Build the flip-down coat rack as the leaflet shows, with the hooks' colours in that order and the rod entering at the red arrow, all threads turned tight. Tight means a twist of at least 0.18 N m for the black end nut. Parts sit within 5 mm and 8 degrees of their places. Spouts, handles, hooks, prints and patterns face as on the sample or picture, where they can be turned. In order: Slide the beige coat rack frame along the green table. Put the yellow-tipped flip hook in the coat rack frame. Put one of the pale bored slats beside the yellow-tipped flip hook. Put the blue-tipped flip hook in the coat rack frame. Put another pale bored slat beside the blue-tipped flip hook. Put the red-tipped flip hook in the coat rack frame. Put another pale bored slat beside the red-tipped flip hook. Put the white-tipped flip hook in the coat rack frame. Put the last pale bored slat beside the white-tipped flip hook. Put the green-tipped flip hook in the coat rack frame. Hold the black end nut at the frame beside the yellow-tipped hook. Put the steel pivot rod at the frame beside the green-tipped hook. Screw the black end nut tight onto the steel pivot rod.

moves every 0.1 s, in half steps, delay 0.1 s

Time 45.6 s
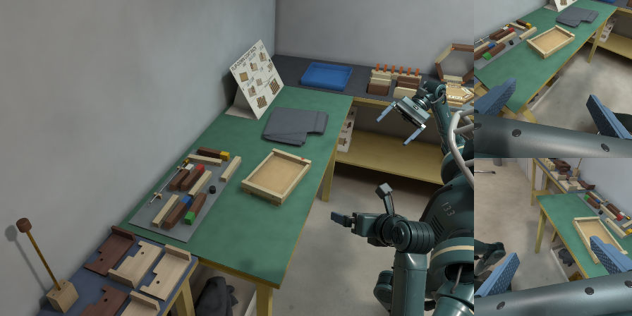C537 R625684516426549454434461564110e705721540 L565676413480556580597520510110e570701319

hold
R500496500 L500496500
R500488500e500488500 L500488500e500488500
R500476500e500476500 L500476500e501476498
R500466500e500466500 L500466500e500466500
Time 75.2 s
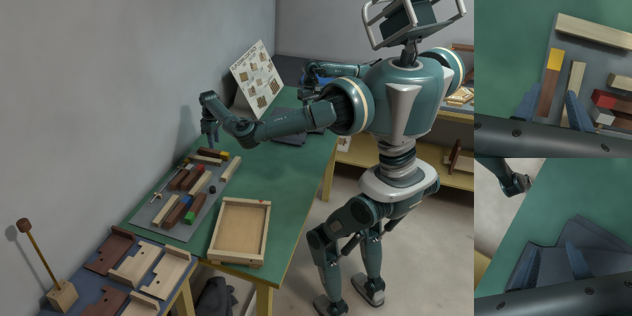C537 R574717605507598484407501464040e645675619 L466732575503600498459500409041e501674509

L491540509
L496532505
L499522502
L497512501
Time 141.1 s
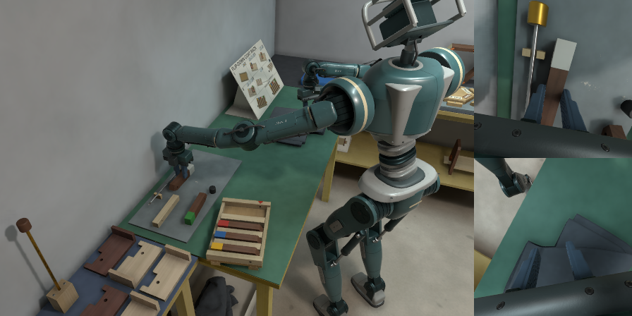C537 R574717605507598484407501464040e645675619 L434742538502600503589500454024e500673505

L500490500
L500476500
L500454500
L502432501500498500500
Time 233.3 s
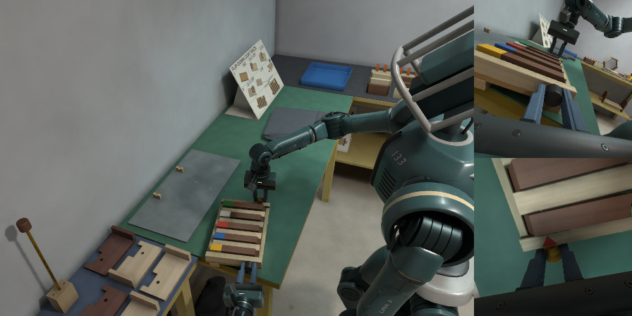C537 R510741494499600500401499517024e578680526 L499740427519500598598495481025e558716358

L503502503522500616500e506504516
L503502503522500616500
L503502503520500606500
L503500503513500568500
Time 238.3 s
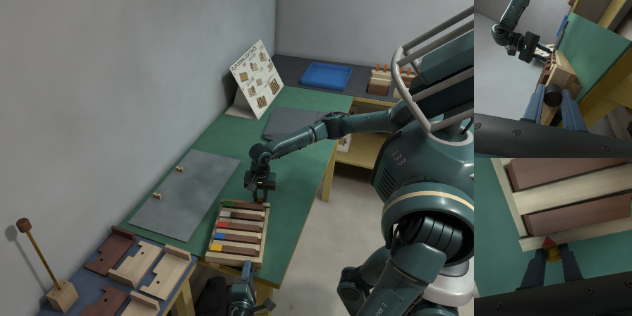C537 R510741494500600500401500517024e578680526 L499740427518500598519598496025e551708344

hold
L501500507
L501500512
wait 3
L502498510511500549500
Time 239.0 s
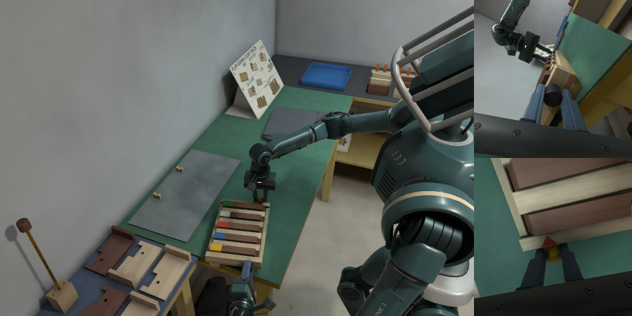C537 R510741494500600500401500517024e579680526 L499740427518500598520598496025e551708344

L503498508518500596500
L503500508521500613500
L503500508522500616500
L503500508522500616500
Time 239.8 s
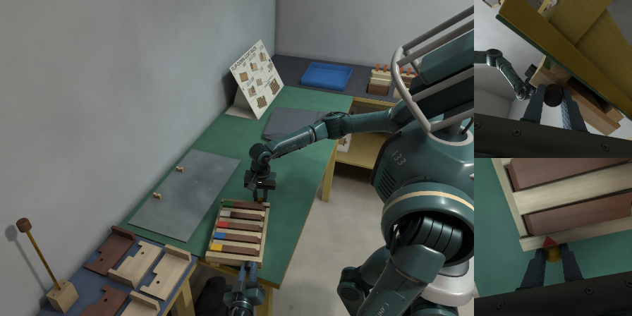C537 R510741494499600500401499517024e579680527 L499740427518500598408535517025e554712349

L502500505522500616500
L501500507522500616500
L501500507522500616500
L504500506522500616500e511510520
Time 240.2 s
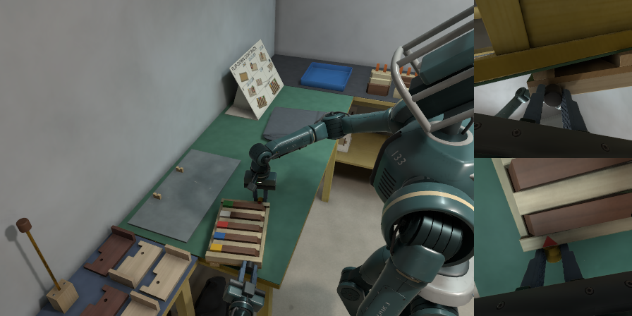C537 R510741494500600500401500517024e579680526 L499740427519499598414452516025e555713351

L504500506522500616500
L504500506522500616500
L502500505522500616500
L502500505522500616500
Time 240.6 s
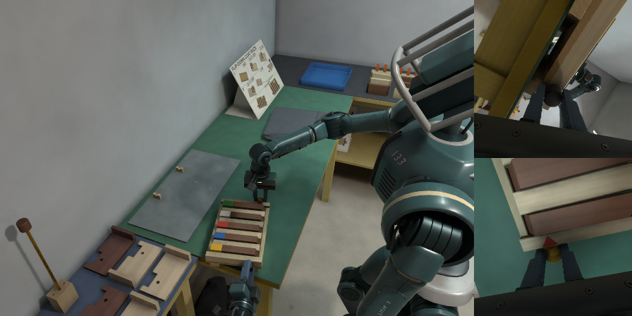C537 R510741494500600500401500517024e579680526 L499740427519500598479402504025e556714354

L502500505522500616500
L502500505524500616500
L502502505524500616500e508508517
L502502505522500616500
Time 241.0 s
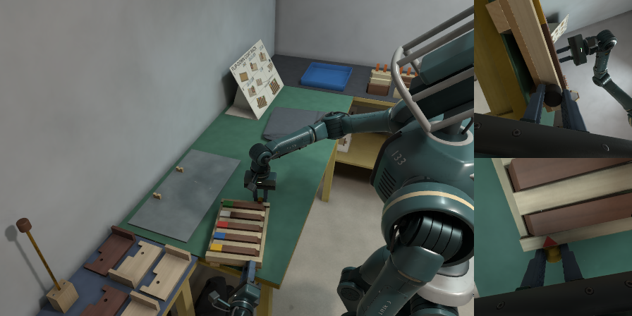C537 R510741494500600500401500517024e579680526 L499740427519500598560421489025e557715356

L502502505522500616500
L502502505522500616500
L502502505522500616500
L502502505522500616500e505504518
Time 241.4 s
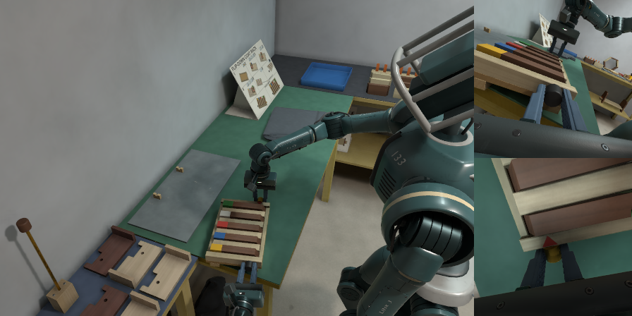C537 R510741494500600500401499517024e579681526 L499740427519501598598494481025e558716358

L502502505523500614500
L502502505523500614500
L502502505521500608500
L502500505512500569500
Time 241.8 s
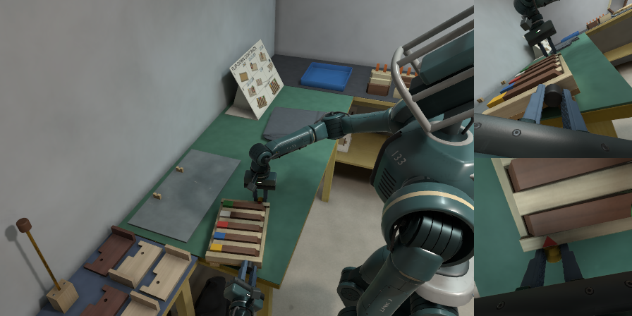C537 R510741494499600500401499517024e578680526 L499740427518500598568572487025e559717360

L502500505505500527500
hold
hold
L503500503
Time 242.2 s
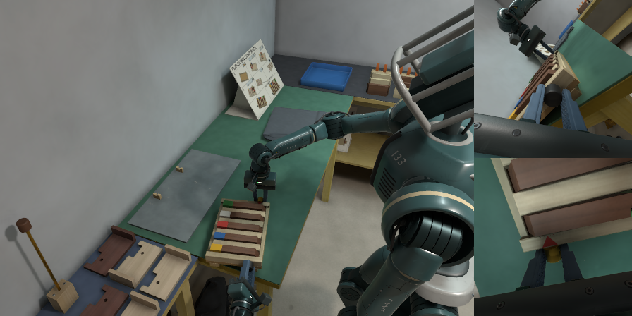C537 R510741494500600500401499517024e579680526 L499740427518500598544590492025e559717360

L502500501
L500500496
L500500491
L499500488
L499500488
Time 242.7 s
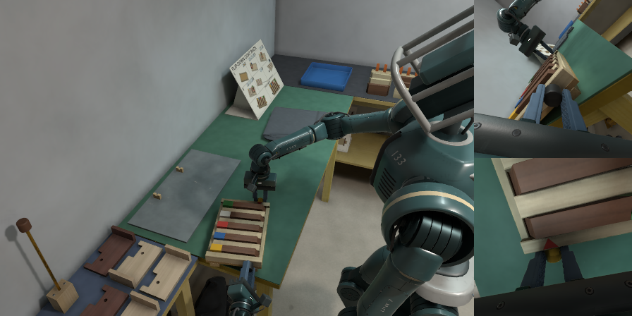C537 R510741493499600500401499517024e578680526 L499740427518500598544590492025e559717360

hold
hold
hold
L502502501492500455500
L503502508483500407500e500500504
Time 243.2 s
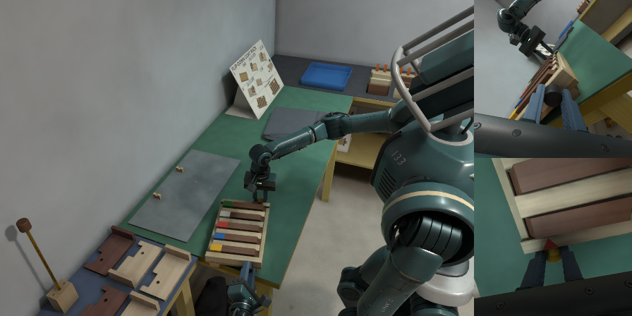C537 R510741493499600500401499517024e578681526 L499740426518500598544590492025e559717359

L503502508478500389500
L502502505479500387500
L501502503479500387500
L501502503479500387500
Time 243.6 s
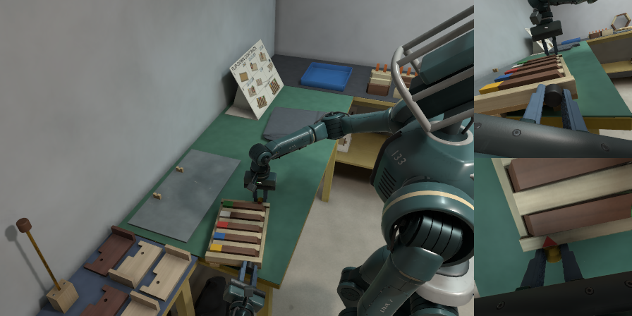C537 R510741494500600500401500517024e578680526 L499740427518500598593534483025e559716359

L503502503479500387500e499500497
L503502503477500386500
L503502503477500386500
L503502503479500387500
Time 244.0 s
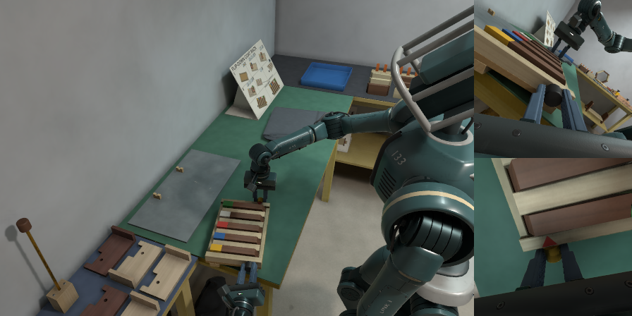C537 R510741494500600500401500517024e578680526 L499740427519501598585451484025e558716357

L503502503479500387500e498498495
L503500503479500387500
L503500503479500387500
L503500503479500387500
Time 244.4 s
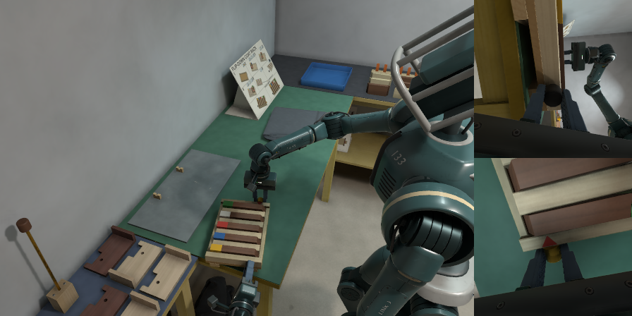C537 R510741494500600500401500517024e578680526 L499740427519500598519402496025e557715355

L503500503479500387500e498498495
L503500503479500387500
L503498503479500387500
L501498503479500387500
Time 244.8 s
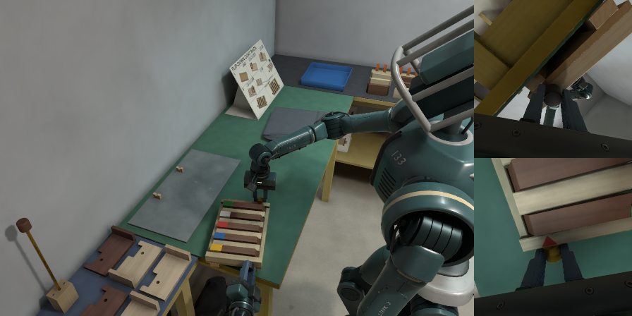C537 R510741494500600500401500517024e578680526 L499740427519499598439421511025e556714353

L501498503479500387500
L500498504479500387500e495496491
L500498504479500387500
L500498504479500387500
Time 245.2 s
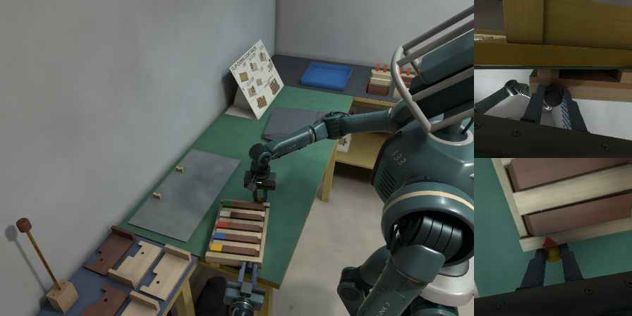C537 R510741494500600500401500517024e578680526 L499740427518499598402496518025e555713350

L500498504479500387500
L500498504479500387500e493494490
L500498504479500387500
L500498504479500387500
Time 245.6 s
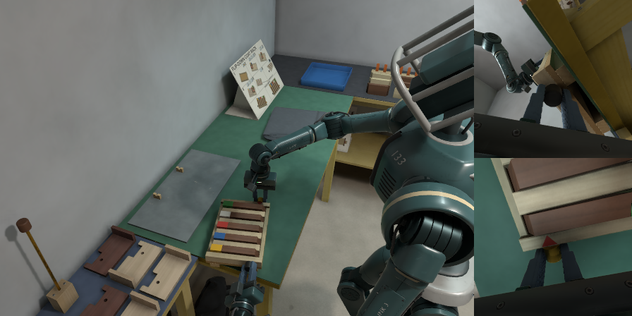C537 R510741494500600500401500517024e578680526 L499740427518500598433573513025e553711347

L500498504479500387500
L500498504479500396500
L500498504488500435500e495496496
L500498504496500476500
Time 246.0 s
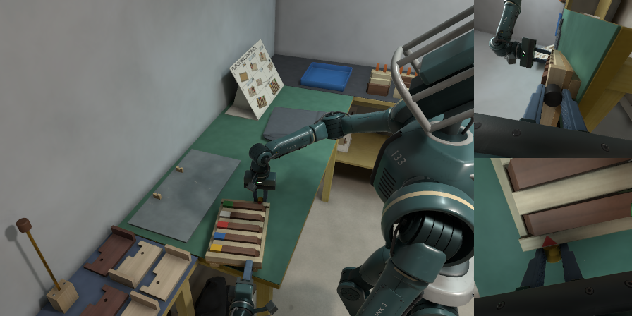C537 R510741494500600500401500517024e578680526 L499740427518500598508600498025e551708344

hold
hold
L500498509
L501498512
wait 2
L502500510511500549500
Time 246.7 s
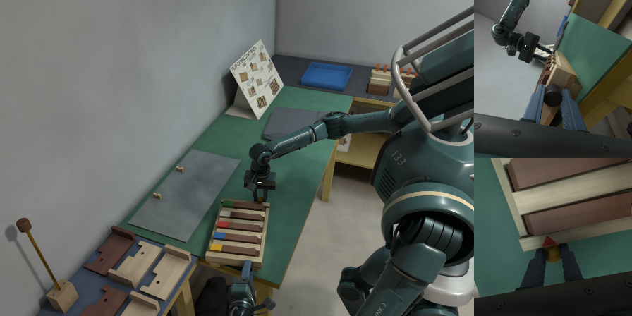C537 R510741494500600500401500517024e579680526 L499740427518500598519598496025e551708344

L504500511520500595500
L504498511521500613500
L502498510522500616500e513514519
L502498510522500616500e513514524
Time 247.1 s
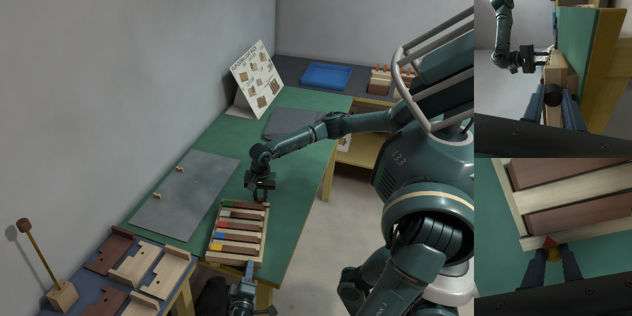C537 R510741494499600500401499517024e579680527 L499740427518500598466594506025e552710345

L503500508522500616500e511512520
L503500508522500616500
L503500508522500616500
L503498508522500616500
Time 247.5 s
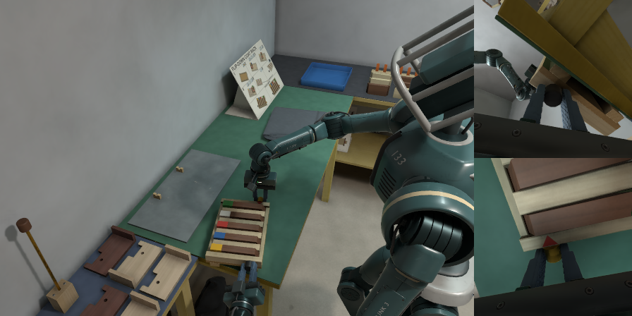C537 R510741494499600500401499517024e579680527 L499740428519499598408535518025e554712349

L503498508522500616500
L503500508522500616500
L503500508522500616500e511510520
L503500508522500616500
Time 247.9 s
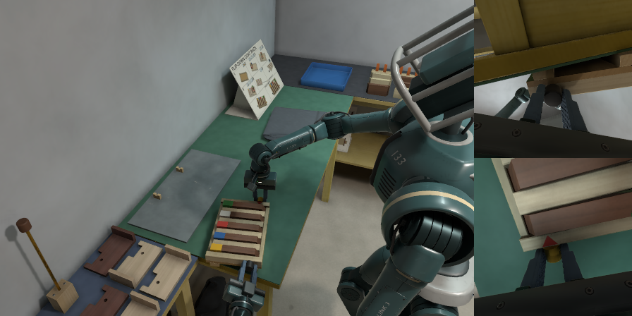C537 R510741494500600500401499517024e579680527 L499740428519500598414452516025e555713351

L503500508522500616500
L504500506524500616500
L504500506524500616500
L504500506522500616500
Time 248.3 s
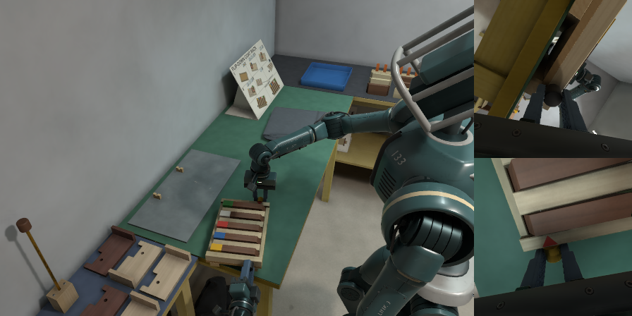C537 R510741494500600500401499517024e579680526 L499740428519500598480402504025e556714354

L503500508522500616500
L503500508522500616500e509508519
L503502508522500616500
L504502506522500616500
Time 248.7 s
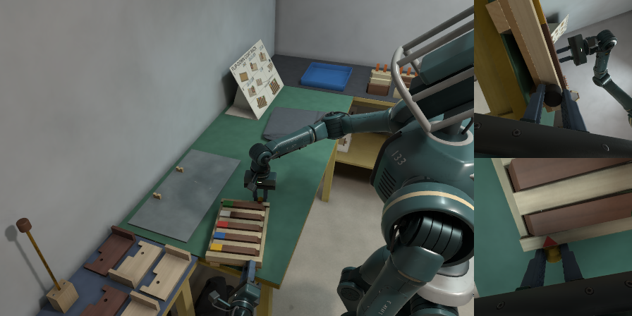C537 R510741494500600500401499517024e579680526 L499740428519500598560420489025e558715356

L504502506522500616500
L502502505522500616500
L502502505522500616500
L502502505522500616500e505506518
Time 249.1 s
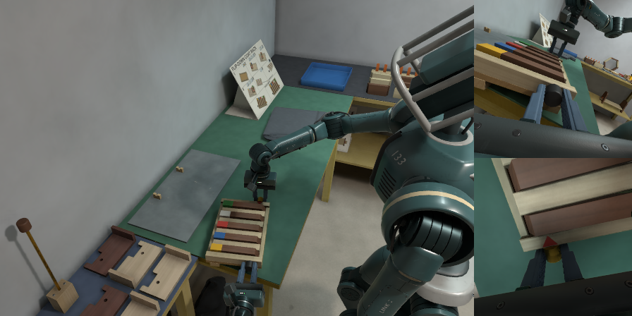C537 R510741494499600501401499517024e579680526 L499740428518501598598494482025e558716358

L502502505522500616500
L504502506522500616500
L504502506521500608500
L502500505513500568500
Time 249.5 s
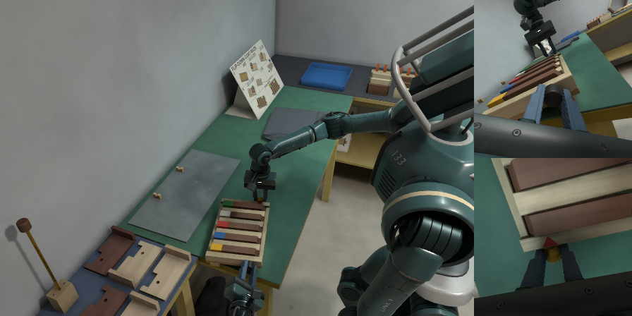C537 R510741494499600500401499517024e579680526 L499740428518500598568572487025e559717360

L502500505505500527500
hold
hold
L501500503500502500510
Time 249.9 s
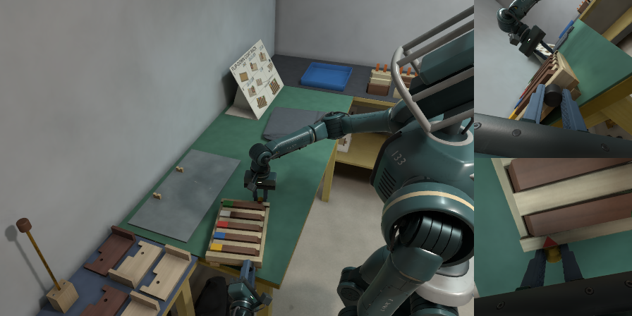C537 R510741494500600500401499517024e579680526 L499740428518500598544590492025e559717360

L501502498499502493500
L501502498492500455500
L501500498483498413500
L500500500479500392500e502500496
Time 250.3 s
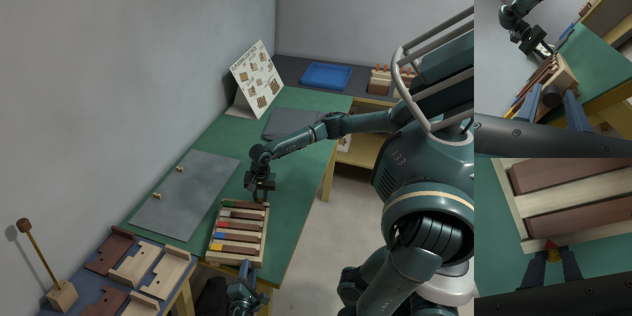C537 R510741493500600500401499517024e578680526 L499740427519500598556582489035e559717360

L500500500479500387500
L500498500479500387500
L501500498478500389500
L500500500479500387500e496496494
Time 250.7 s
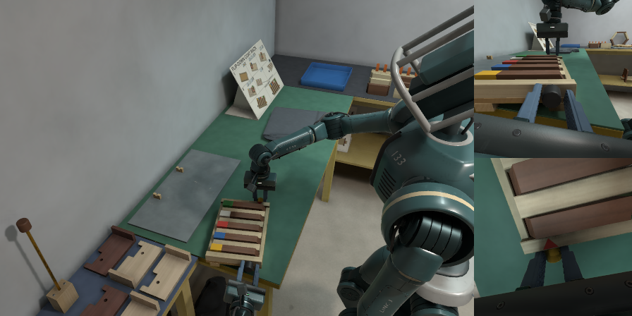C537 R510741493500600500401499517024e578681526 L499740428519500598598512482035e559716358

L500500500477500386500
L500500500477500386500
L498500499479500387500e496498494
L500500500479500387500
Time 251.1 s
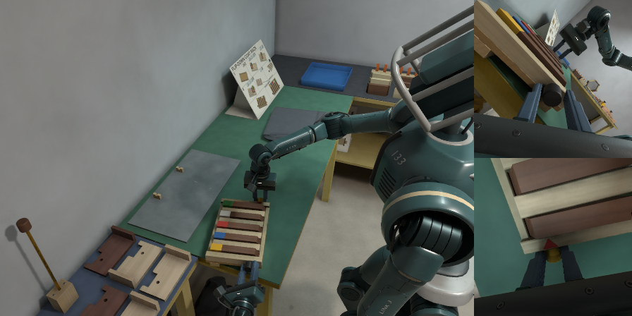C537 R510741493499600500401499517024e578680526 L499740427519501598573433486035e558715356

L500498500478500389500
L501498498478500389500
L500500500479500387500e496496494
L500500500479500387500
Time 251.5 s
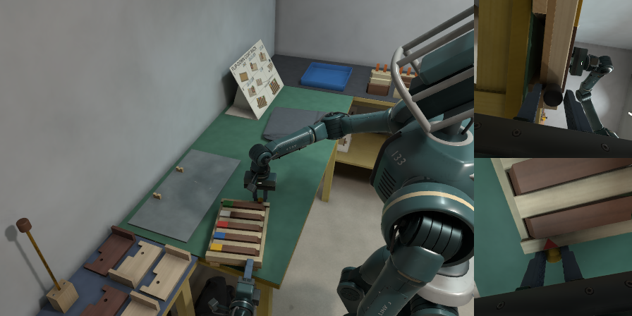C537 R510741493499600500401499517024e578681526 L499740427519500598498400500035e557715354

L500498500479500387500
L500500500479500387500
L500500500479500387500
L500500500476500388500e495496491
